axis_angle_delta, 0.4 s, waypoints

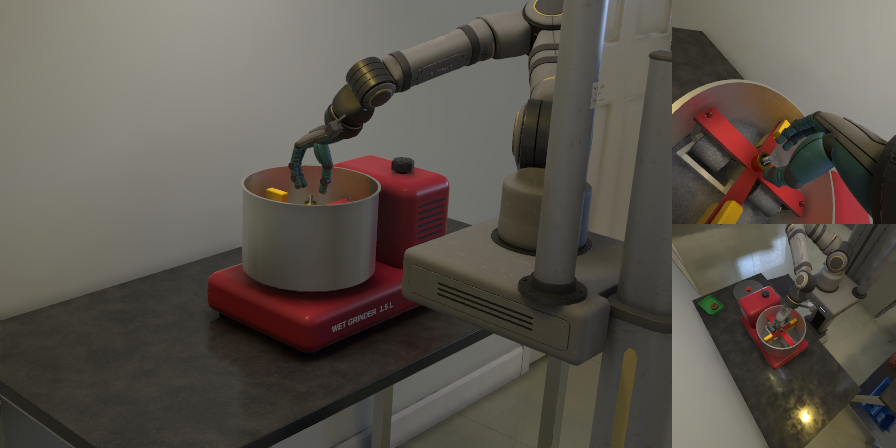R 452 98 244, 0 0 -100, 100 7 0, 35, tips 12 16 104, 20 64 106, 5 64 106. Base. Camera -679 1227 731, 65 -69 -33, -72 -70 4

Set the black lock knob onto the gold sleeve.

position: -1.0 -6.3 4.5; rotation: 0.08 0.89 -0.44 0.1; gripper: 5.6; thumb: 0.0 -1.1 0.0; index: 0.0 1.0 0.0; middle: 0.0 1.0 -0.1
base: 0.0 0.0 0.0
